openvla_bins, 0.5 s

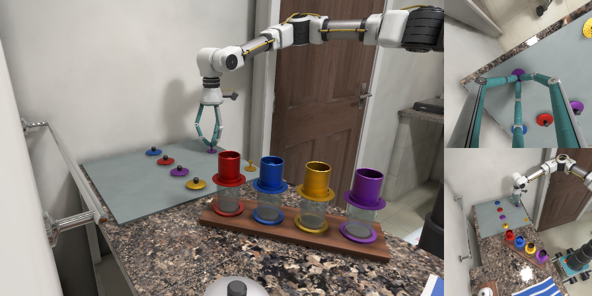R -38 -19 1061, -1 93 36, -41 32 -85, 7, tips 0 -8 199, 10 5 199, -9 5 199. Base. Camera 1310, 1 -94 -35

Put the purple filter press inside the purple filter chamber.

151 112 84 128 128 128 0 128 128 128 128 128 128 128 128 128 128 128 128
